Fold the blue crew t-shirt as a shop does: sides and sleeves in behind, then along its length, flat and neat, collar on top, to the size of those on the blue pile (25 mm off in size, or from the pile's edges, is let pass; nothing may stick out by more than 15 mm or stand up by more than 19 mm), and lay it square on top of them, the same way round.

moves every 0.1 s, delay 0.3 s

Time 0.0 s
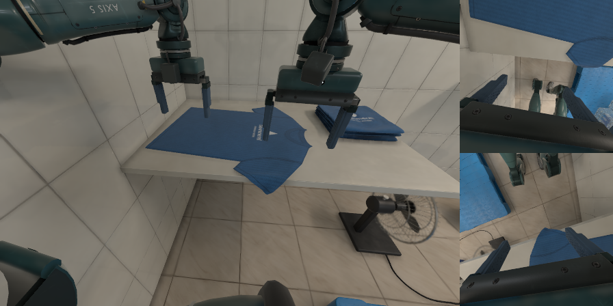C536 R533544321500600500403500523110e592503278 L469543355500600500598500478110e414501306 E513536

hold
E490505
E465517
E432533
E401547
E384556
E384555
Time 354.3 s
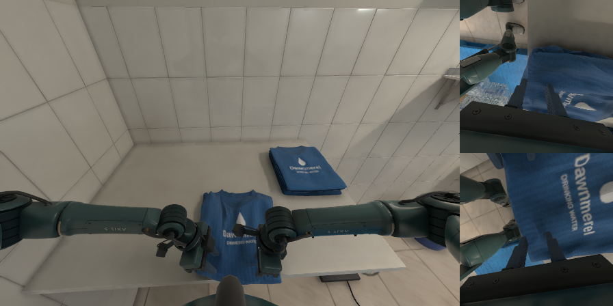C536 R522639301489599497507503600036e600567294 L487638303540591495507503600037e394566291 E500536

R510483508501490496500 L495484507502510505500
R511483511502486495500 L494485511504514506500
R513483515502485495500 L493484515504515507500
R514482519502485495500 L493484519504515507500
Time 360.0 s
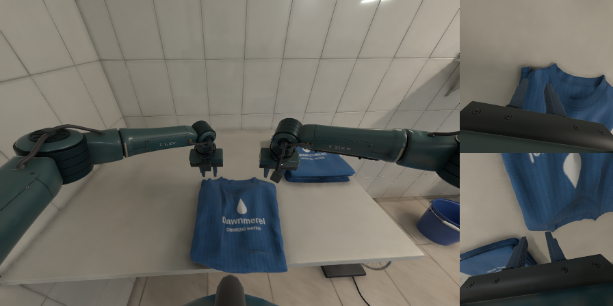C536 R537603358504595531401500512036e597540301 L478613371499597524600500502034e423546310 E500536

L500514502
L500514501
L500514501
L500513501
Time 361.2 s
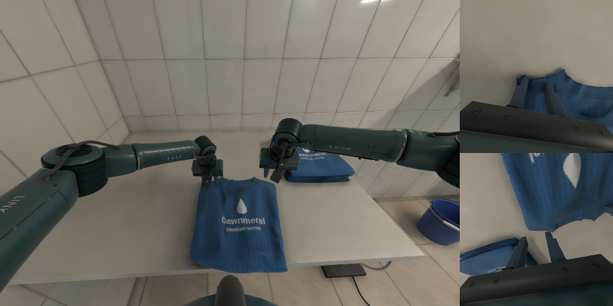C536 R537603358504595531401500512036e597540301 L478627374500597524600500501034e426553310 E500536

L500493500500500500503
L500490500
L500489500500500500514
L500489500
L499490499500500501521
L499493498
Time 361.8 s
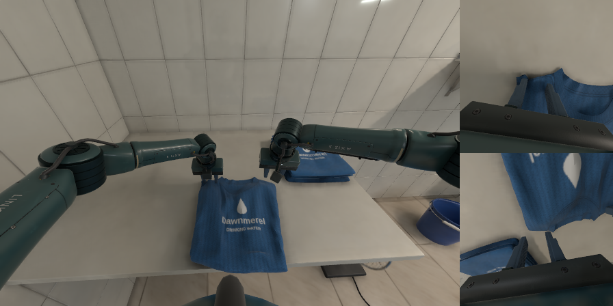C536 R537603358504595531401500512036e597540301 L478623374500597524600500501041e426551310 E500536

L499495498500500500521
L499496496
L498497495
L498498495
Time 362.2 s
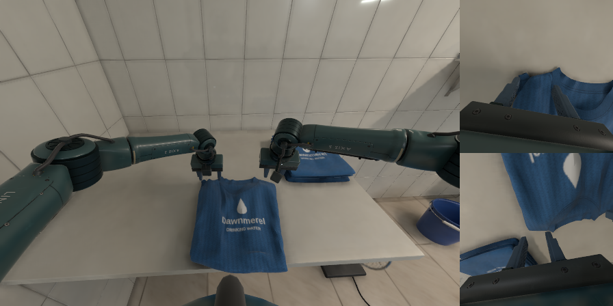C536 R537603358503595531401500512036e597540301 L478620373499597524600500501071e424549310 E500536

L498499496
hold
hold
hold
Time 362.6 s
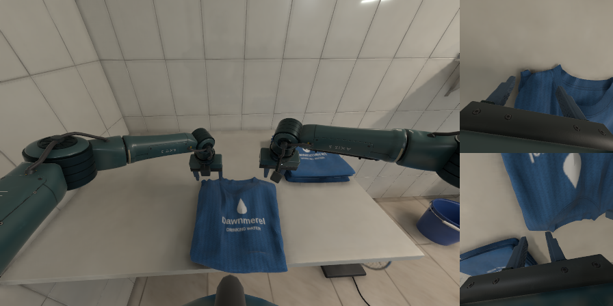C536 R537603358503595531401500512036e597540301 L477618371500597524600500501081e422548310 E500536

L500503499500500501497
L500506499
L501509500500500501500
L501510500500500501500
L501510500500500502500
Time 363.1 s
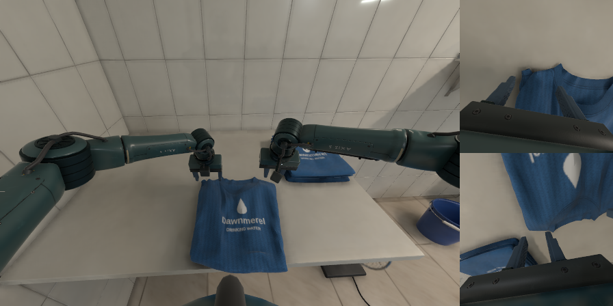C536 R537603358504595531401500512036e597540301 L477619370499597524600501501078e422549310 E500536

L500510500
L501509500500500501500
L501507500500500501500
hold
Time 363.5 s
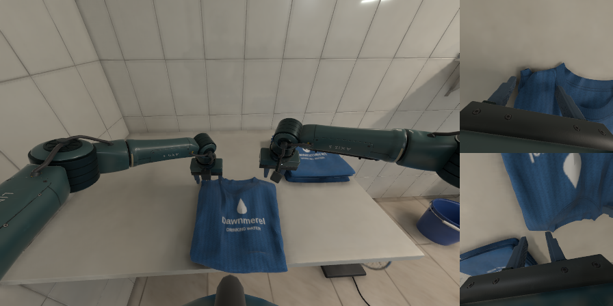C536 R537603358504595531401500512036e597540301 L477624371497597524600503501078e425551310 E500536

hold
hold
hold
hold
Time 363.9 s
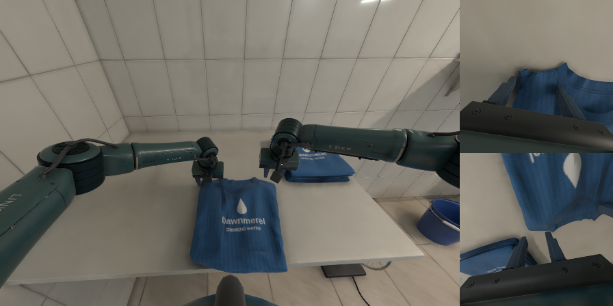C536 R537603358504595531401500512036e597540301 L477626371496597524600504501078e426552310 E500536

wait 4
L500500500500500500492
hold
hold
hold
L500500500500500500491
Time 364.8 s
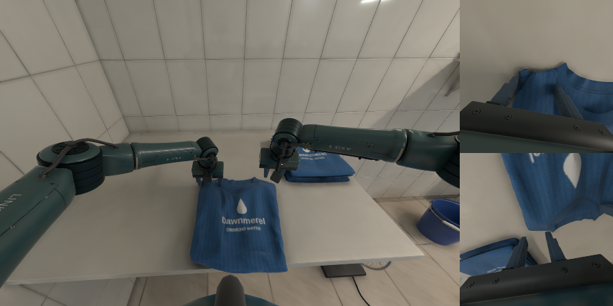C536 R537603358504595531401500512036e597540301 L477626371496597524600504501070e426552310 E500536

hold
hold
hold
L500501500500500500490
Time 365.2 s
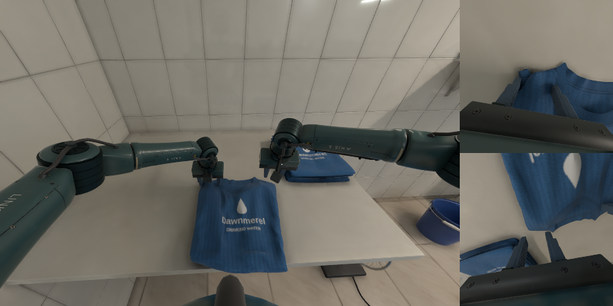C536 R537603358504595531401500512036e597540301 L477626371496597524600504501061e426552310 E500536

L500501500500500500490
L500500500
hold
L500500500500500500490
L500500500500500500490
